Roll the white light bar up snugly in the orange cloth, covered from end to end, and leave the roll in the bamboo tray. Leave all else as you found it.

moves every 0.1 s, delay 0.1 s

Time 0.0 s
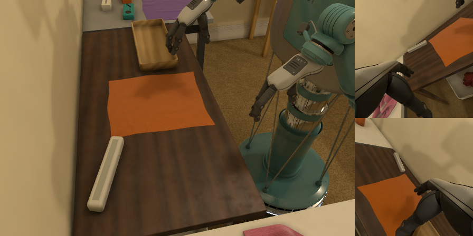C545 R508608437500600500412500453096t515488623i521606624m504606625e516580518 L557615378500600500588500547096t515512623i521394624m504394625e625621387

hold
B502501495
B507502481
B514503464
B520504449
B524505441
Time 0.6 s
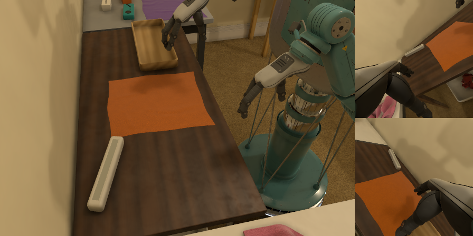C545 R504608443500600500408500460096t515488623i521606624m504606625e518580522 L548615380500600500592500540096t515512623i521394624m504394625e619621385

B524505438
B522504442
B519504451
B513503466
B506501484
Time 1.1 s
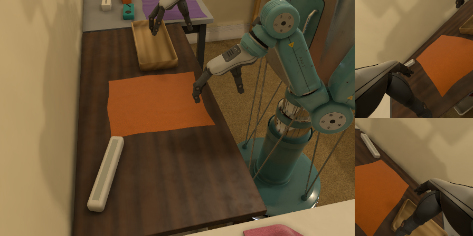C545 R493608463500600500402500482096t515488623i521606624m504606625e526580538 L522615392500600500598500518096t515512623i521394624m504394625e590621380

hold
hold
hold
hold
hold
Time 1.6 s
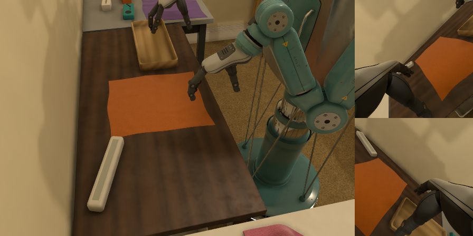C545 R493608463500600500402500482096t515488623i521606624m504606625e526580538 L522615392500600500598500518096t515512623i521394624m504394625e590621380

R499501504t500501500i500499500m500499500 L490501494500501500500t500499500i500501500m500501500e493498489
R497503508t500506501i500494501m500493500 L479502488500503500500t500494501i500506501m500507500e486495477
R496504510t500511501i500489501m500488500 L470504483500504500500t500489501i500511501m500512500e481491468
R496504511t500515501i500486501m500488500 L465504480500504500500t500485501i500514501m500512500e480488462
R496504512t500513500i500488500m500488500 L461505477500505500500t500487500i500512500m500512500e479486465
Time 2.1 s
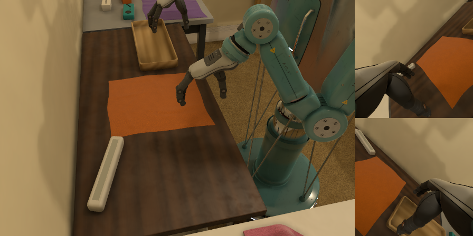C545 R492609467500600500402500482086t515496624i521596626m504597625e528579541 L512616387500600500599500514086t515504624i521403626m504403625e585619372

R496505514t500512500i500489500m500488500 L458506475500505501500t500488500i500511500m500512500e480486476
R495506515t500512500i500489500m500488500 L456507474500505501500t500496500i500502500m500502500
R495505515500501500500t500513500i500488500m500488500 L456507474500506501500t500483499i500510499m500506499
R495505514t500511500i500488500m500488500 L456508474500506500500t500497500i500503500m500504500
R495505513t500509500i500495500m500490500 L456509475500505500500t500488499i500508500m500506500
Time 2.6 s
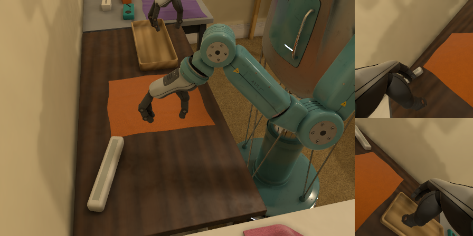C545 R490612474500600500401500483047t515516624i521578626m504579625e532578548 L490619373500600500600500504054t515485624i521418625m504415625e573611360

R496505512t500502500i500494500m500495500 L456510475500505501500t500505500i500499500m500502500
R497504511t500502500m500497500 L457511475500506501500
R497503510t500502499i500496499 L458513476500506501500i500497500
R497503509t501513498i500491498m500495499 L459514477500505501500
R497503508t500501500i500499500m500499500 L464515480499504501500
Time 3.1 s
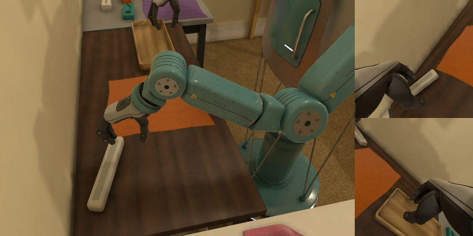C545 R488614480500600500401500483029t515525624i521568625m504570625e537575553 L464626359501600501600499493055t515488624i521418625m504418625e556598356

R497502507t500508499i500496499m500497499 L471516484499503501500
R498502505t499495501i500505501m500502500 L479518489
R499502504 L486518494499501501500
R499501503i500504501 L494512498
L498504500
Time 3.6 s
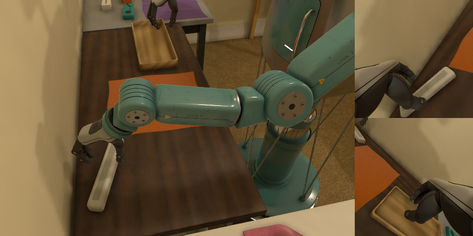C545 R486615483500600500401500483031t515524624i521570625m504570625e539575555 L454634353500600500600500491056t515489624i521418625m504418625e549590357

hold
hold
L500508500t500496500i500503500m500502500
L501517500i500502500m500501500
L501521500t501488499i500507499m500503500
L500521500t500496500i500504500m500504500
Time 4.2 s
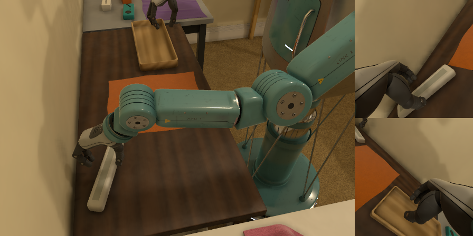C545 R486615483500600500401500483032t515523624i521570625m504570625e539575555 L454638353500600500600500491051t515485624i521420625m504419625e549591358

L500517500t500493500i500508500m500509500
L500512499t499491500i500511500m500511500
L500506499i500512500m500511500
L500502500t500501500i500499500m500499500
Lt501491498i500504498m500500499
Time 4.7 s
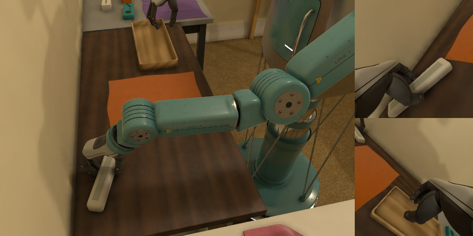C545 R487615483500600500401500483032t515523624i521570625m504570625e539575555 L454645353500600500600500491032t515478625i521431626m504430626e549591359

R500500500 Lt502480495i499510497m500502498
L500499501t502476493i499515496m500506498
L501491503m500507498
L502482506t502477493i500518495m500510498
L505475514
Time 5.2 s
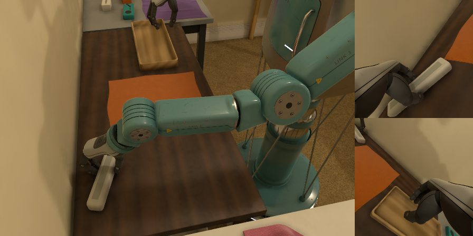C545 R486615483500600500401500483032t515523624i521570625m504570625e539575555 L455643354500600500600500491031t515475624i521429625m504429625e550592359

L507474523500499500500e508509499
L510477534500497500500e510511500
L513481541500494500500e510511502
L516486547501493500500e508510505
L516490549501493500500e505507505
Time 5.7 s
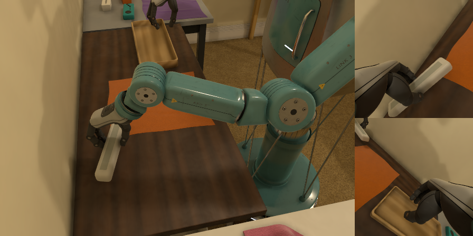C545 R486615483500600500401500483032t515523624i521570625m504570625e539574555 L460631370500600499600500497030t515475624i521430625m504430625e555598360

L516495550500493499500e502505506
L516497550500493499500e498501504
L516499550501493500500e497501509
L516501549501493500500e498504519
L516504548500493500500t503476492m500508497e499507527
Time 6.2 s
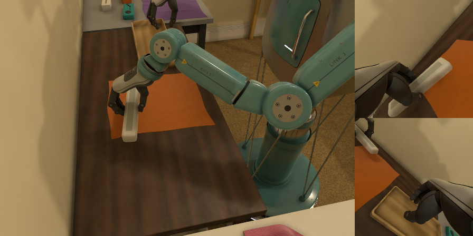C545 R486615483500600500401500483032t515523624i521570625m504570625e539575555 L469629397500600500600500510030t515475624i521430625m504430625e555600365

L515507547500494500500
L513510542501496500500
L511511535
L509513525
L506514517
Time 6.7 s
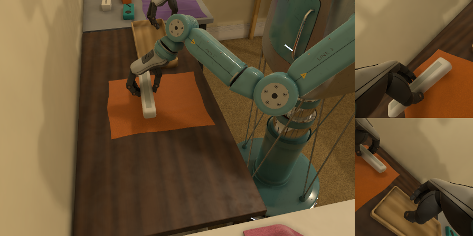C545 R487615483500600500401500483032t515523624i521570625m504570625e539575555 L476634419500600500598500517030t516475624i521430625m504430625e556604378

L503509508
L501503503
hold
hold
L499508500
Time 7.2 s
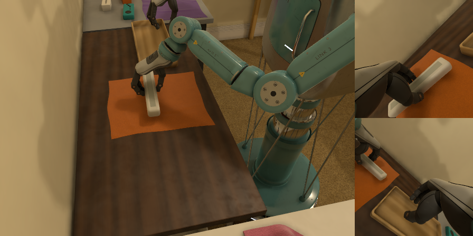C545 R486615483500600500401500483032t515523624i521570625m504570625e539575555 L477638422500600501599500517030t516475624i521430625m504430625e557605380

L498517500499500500500
L498517500
L499512499t502482495i499513497m500506498
L500507499t500494499i500504499m500502499
L500504500t500501500i500499500m500499500
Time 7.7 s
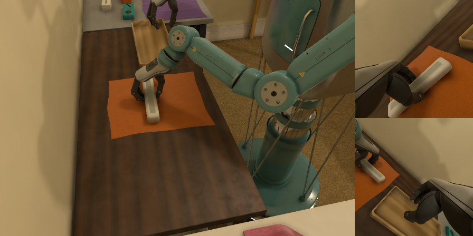C545 R487615483500600500401500483032t515523624i521570625m504570625e539575555 L477645422500600500599500517031t516476624i521430625m504429625e558606380

Lt500501500i500499500m500499500
L500500500t500501500i500498500m500498500
Lt500502500i500498500m500497500
Lt500506500i500494500m500494500
Lt500508500
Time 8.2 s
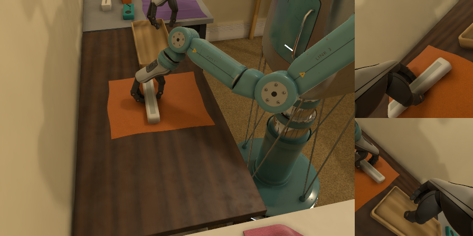C545 R487615483500600500401500483032t515523624i521570625m504570625e539575555 L476645422500600500599500517039t515480624i521426625m504425625e558606380

Lt500505500
Li500498500
R499500499 L500499500m500499500
R492500492 L500492499
R484501483 L498484498
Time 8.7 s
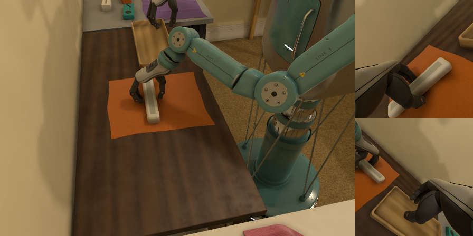C545 R485615482500600500401500483032t515523624i521570625m504570625e537575554 L477644422500600500599500517048t515485624i521422625m504422625e558606380

R478506476 L495480494
R474511472 L492479489t500497500i500503500m500503500
R470515468 L487482482t500495500i500505500m500505500
R468519465 L482487476e489488486
R468521465 L478495471t500496500i500505500m500505500
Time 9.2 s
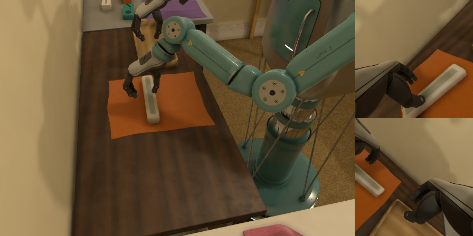C545 R471621467501600500401501483032t515523624i521570625m504570625e527582536 L471634414500600500599500517040t515481624i521426625m504426625e553601376

R468522465e484507461 L477502469t500496500m500504500
R468523466e486505460 L478508470
R469525467e489505458 L480512473t500495499i500504499
R472526470e492505459 L483514477t499499500i500501500
R475526473e495504461 L486516480t500496500i500503500m500502500
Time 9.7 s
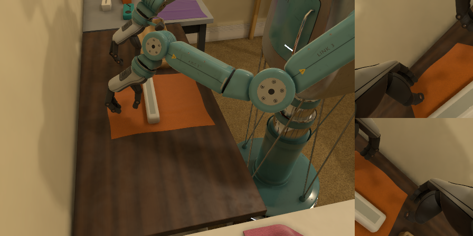C545 R454634449501600500401501483032t515523624i521570625m504570625e520585514 L460638399500600500599500517031t515476624i521431625m504430625e549597372

R480525478e497502465 L489515485t501488498i499507499m500505499
R484522484 L492515489t500501500i500499500m500499500
R490519490 L496513494
R495517495 L498511497m500497501
R498512498 L499509499
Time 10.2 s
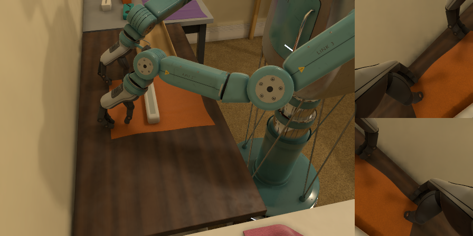C545 R447646441500600500401500483032t515523624i521570625m504570625e519586500 L456646394500600500599500517031t515476624i521431625m504430625e548596372

R499507499 L500507500
R500503500500500501500
hold
hold
R500503501t501504500i500497500m500498500 L501504501t500498500i500501500m500502500
R501503501t501506500i500495500m500496500 L502504501t500496500i500503500m500505500
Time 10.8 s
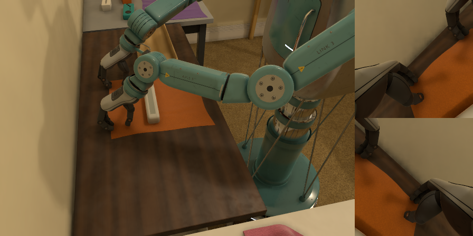C545 R447647441499600500401499483032t515523624i521570625m504570625e520587499 L456647394499600500599501517031t515477624i521431625m504430625e548596372

R502503501 L503504501
R502504501t500506500i500495500m500496500 L503504500t501496500i500503500m500505500
R502504501500500499500t500505500i500495500m500496500 L503504500t501496500i500503500m500505500
R502504501t500505500i500495500m500496500 L503504500500500498500i500503500
R502504502t501505500i500495500m500496500 L503504500t501497500i500503500m500505500
